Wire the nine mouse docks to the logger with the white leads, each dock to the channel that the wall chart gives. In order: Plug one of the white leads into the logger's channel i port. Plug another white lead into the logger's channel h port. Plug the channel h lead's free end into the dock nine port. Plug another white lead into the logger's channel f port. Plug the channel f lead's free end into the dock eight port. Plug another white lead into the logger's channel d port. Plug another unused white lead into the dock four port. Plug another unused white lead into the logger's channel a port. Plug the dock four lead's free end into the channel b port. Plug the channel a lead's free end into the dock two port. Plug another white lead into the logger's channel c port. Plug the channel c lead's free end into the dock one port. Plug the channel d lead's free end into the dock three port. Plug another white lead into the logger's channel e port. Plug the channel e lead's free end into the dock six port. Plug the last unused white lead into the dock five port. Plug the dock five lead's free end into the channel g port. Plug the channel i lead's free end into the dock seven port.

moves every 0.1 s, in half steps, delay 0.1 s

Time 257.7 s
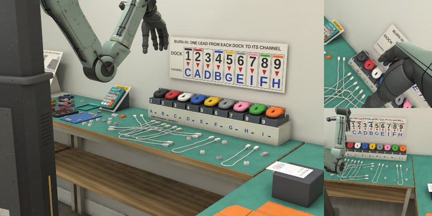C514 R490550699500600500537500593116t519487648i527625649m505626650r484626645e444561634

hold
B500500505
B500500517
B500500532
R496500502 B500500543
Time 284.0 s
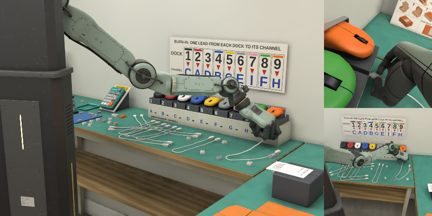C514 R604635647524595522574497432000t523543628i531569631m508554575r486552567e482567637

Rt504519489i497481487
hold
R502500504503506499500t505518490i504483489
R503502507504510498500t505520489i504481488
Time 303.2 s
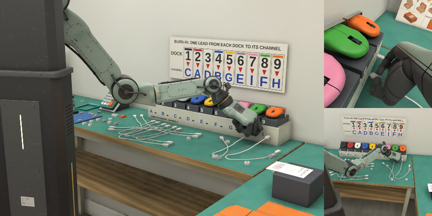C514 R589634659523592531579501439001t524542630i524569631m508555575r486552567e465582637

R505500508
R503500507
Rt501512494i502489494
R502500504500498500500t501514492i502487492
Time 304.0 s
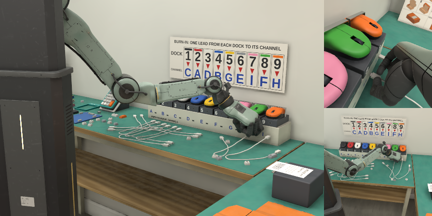C514 R589634659522592531580501439001t523542630i524569631m508555575r486552567e466581637

R506498509500498507500
R508498510500498504500
R508498513
R507498514
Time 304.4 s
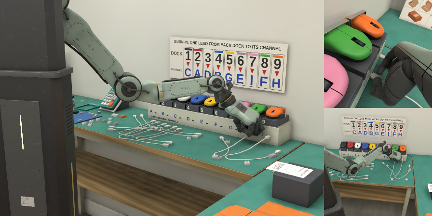C514 R590634660519593532580504440001t523542630i524570631m508555575r486552567e469579638

R507500514
R507500512
hold
hold
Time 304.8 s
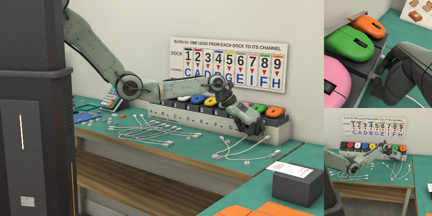C514 R590634660519593532580504440001t523542630i524570631m508555575r486552567e469578638

R503500507t502516491i503485491
R501500506t501505498i501495498
R500500504499500502500t500499500i500501500
R499500502
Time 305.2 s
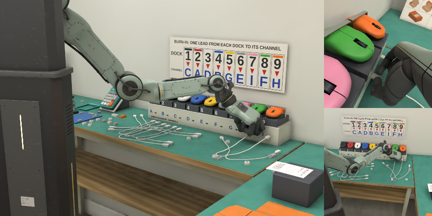C514 R590633660519593532580504440001t522542630i524570631m508555575r486552567e469579638

R497500501t500498500i500501500
R497496498t500498500i500501500
R495486497t500496500i499503500
R492480497t500496500i499505499
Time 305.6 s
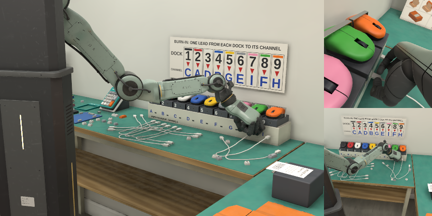C514 R590633660518593531580505440004t522540629i524571631m508555575r486552567e469579638

R469484499500506500500t500497500i500504500m500499503r500499503
R441492502498512499500t500499500i500501500m500498508r500498506
R417500503498516496500i500499500m500498509r500499506
R398506503498520496500t500501499m500499509r500499506
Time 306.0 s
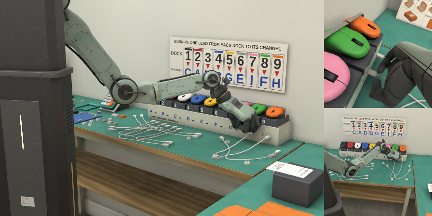C514 R578630660522593529575503434008t522537629i524575631m508553582r486551573e458586638

R391510503497522498500m500500507r500499506
R395510503497522501500m500499504r500498505
R414508504497518501500m500500503r500498504
R438506503497514501500
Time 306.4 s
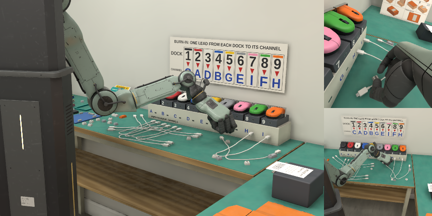C514 R558631660527593524565501424006t522538628i524575631m508552589r486549578e439595637

R467504503
R490502501
hold
hold
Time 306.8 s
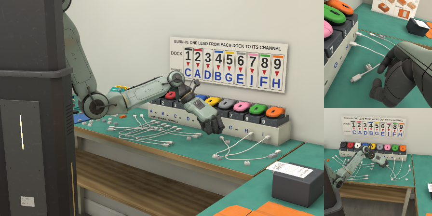C514 R552632661528593522561500421006t523538628i524575631m508552590r486548580e437596636

R503500502500492500500
R508502505500482500500
R510502507500474500500
R512502508500468500500
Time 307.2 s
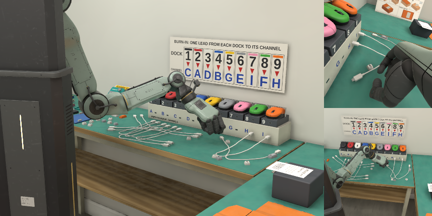C514 R554632662526594524568500427006t523538628i524575631m508552590r486548580e436596635

R513502509501466498500
R515502507501468498500
R513502509500466500500
R515502510500466500500
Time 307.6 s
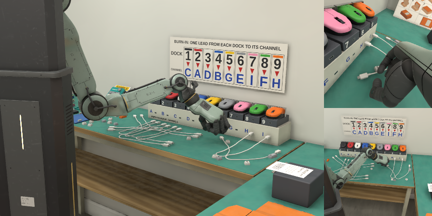C514 R556633664519594530584500446006t523538628i524575631m508552590r486548580e437596633

R515502510502466501500
R513502509502466501500
R515502507501468498500
R515502510501468498500
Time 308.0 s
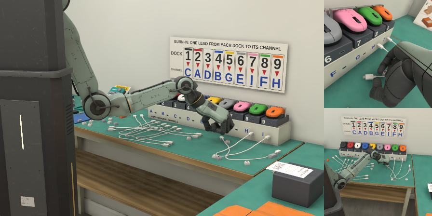C514 R559633666510594534595501470006t523538628i524575631m508552590r486548580e441595631

R513502509500466500500
R515504510500466500500
R513516509503472499500
R510530507503478499500
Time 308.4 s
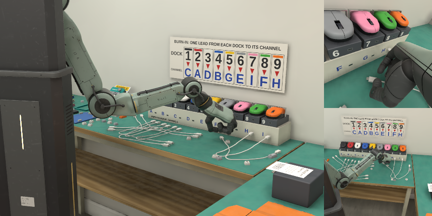C514 R562635668501594535600500495006t523538628i524575631m508552590r486548580e447592630

R503536502500486500500
R502534501
R500520500
hold
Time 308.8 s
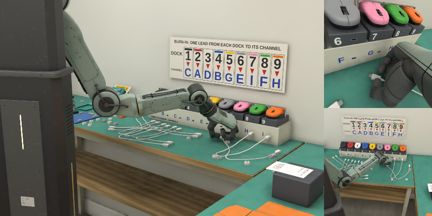C514 R563642669498593536600500504006t523538628i524575631m508552590r486548580e449592630

hold
R498500499t500502500i501496500
R499500497t500504500i501495500
Ri501495500
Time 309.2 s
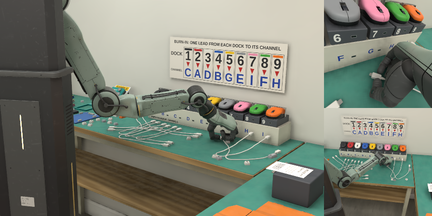C514 R563642669499593536600500504003t523540628i524572631m508552590r486548580e449592630

Ri500495500
Rt500502499i500496498m500500499r500500499
R500498500t501510494i502489493m500500497r500500497
R500490500t502517490i504483489m500499496r500500496
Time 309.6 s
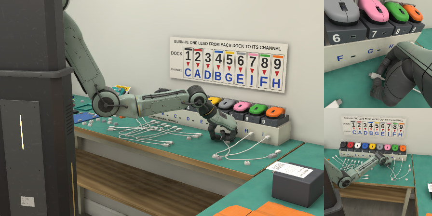C514 R563642669499593536600500504001t523541628i524569631m508552589r486548579e449592630

R501478498500502500500t502519489i504482488m500500496
R513466492500508500500t502520490i504480488m500500496r500500496
R525456483501516498500t502519491i504482489m500500496
R537452472499526497500t502514493i503485492m500500496r500500497
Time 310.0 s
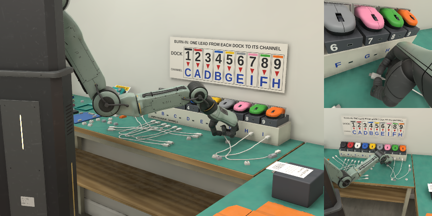C514 R566635667501593536600500497000t522542628i525569631m508552583r486548574e450591630

R547452464498532499500t502510495i502489494m500500496r500501497
R554450461498534499500m500500496r500501497
R554452461498536499500t501512494i501488493m500500496r500501497
R554462461499538497500t502514493i502486492m500501497r500501497
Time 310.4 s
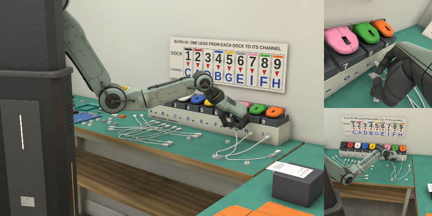C514 R577624658511593534596499472000t523542628i526569631m508552578r486549570e457588631

R554474461498538496500t502516492i502484490m500501498
R553486463497536498500t502518491i501482489m500502499r500501498
R553494463497536498500t502520489i501481487m500501499r500502499
R553498463497536498500
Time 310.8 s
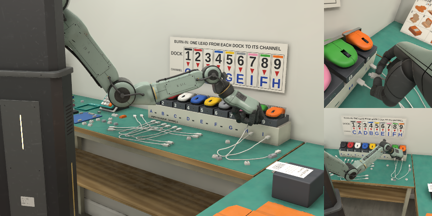C514 R590620649522593529584497446000t522542628i526569631m508554576r486551568e466582633

R549500465497534498500
R539502473498528499500
R526502481498520499500
R514502490
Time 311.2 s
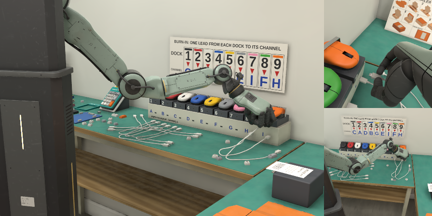C514 R599621643528593523571496430001t521542628i524569631m508554576r486552568e474575634

R504500498498504499500t504518490i504482488
Rt504514493i503485491m500501499r500501499
Rt503510495i502489493m500501498r500501498
Rt503509495i502490494m500500499r500500499
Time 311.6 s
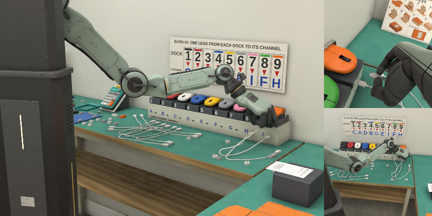C514 R600621642528593522570496429002t522541629i524569631m508555575r486553567e474575635

hold
R502500504499498502500
R511498512497496505500
R519496519497496508500
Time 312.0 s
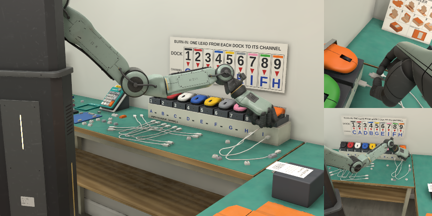C514 R601621644527594521571496430002t523541628i524569631m508554575r486552566e476573635

R516498520t501511495m500500501r500500501
R512500515t501512495i502489494
R508498510500498500500t501513494i502488493
R506496506
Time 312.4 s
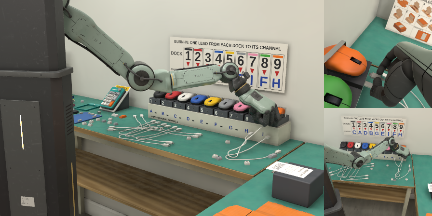C514 R603620647524595521572497431002t523541629i524569631m508554575r486552567e480569637

R504500505
R505500508
Rt502515493i503486492
Rt502517491i503484490
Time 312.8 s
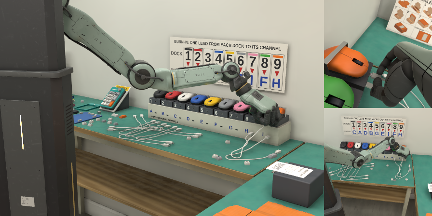C514 R604620647524595521572497431002t522541628i524569631m508554576r486552567e481568637

Rt503519490i504482489
Rt503520489i503480487
hold
hold
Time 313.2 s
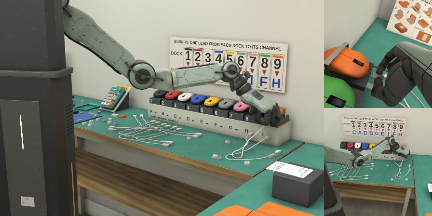C514 R604620648524595521572497431001t521542629i524569632m508554576r486552567e481568637

R501502506501508498500t505520489
R502502508504514498500
R503502509503510499500
R507500512
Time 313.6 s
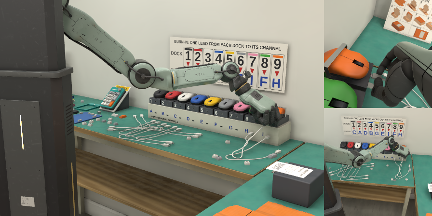C514 R604620648526594521567498426001t521542629i524569632m508554576r486552567e481567639

R508500513500502500500
R508500513
R507500512
hold
